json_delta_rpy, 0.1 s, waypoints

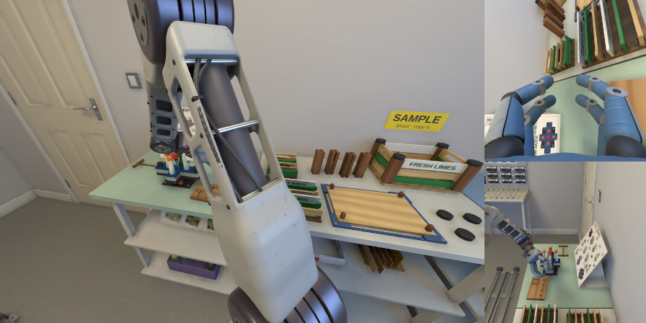R 709 -330 167, -34 -79 -51, -35 61 -71, 34, tips 18 -25 146, 18 24 146, -18 25 146, -18 -24 146. Base. Head -52 31. Camera 295 119 511, 52 -68 -51, -79 -61 0

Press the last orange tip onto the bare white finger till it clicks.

{"arm": {"position": {"x": 18.8, "y": 12.3, "z": 1.2}, "rotation": {"roll": -2.2, "pitch": 10.3, "yaw": 12.8}, "thumb": {"thumb_x": 0.0, "thumb_y": 0.1, "thumb_z": 0.0}, "index": {"index_x": 0.0, "index_y": 0.8, "index_z": -0.1}, "middle": {"middle_x": 0.0, "middle_y": -0.5, "middle_z": 0.2}, "ring": {"ring_x": 0.0, "ring_y": -0.2, "ring_z": 0.0}}, "base": {"forward": 0.5, "left": 0.3, "turn_left": 0.0}, "head": {"pan": 0.5, "tilt": 0.2}}
